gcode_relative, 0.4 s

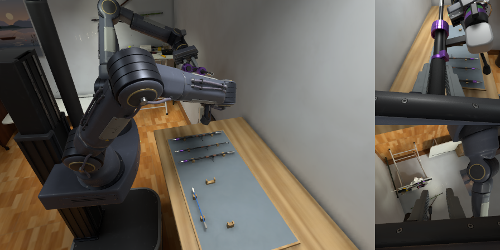R 379 25 242, -47 76 -45, -88 -37 31, 28. L 442 200 285, 32 -85 -41, -95 -26 -19, 24. Base. Camera 303 -698 636, 10 80 -59, 99 -11 1

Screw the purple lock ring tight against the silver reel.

T1 G91 G1 X-11.0 Y3.5 Z-48.4 A-11.3 B-20.9 C28.7 S28.2
T2 G91 G1 X4.6 Y-7.5 Z-97.7 A7.4 B1.9 C-1.5 S0.0
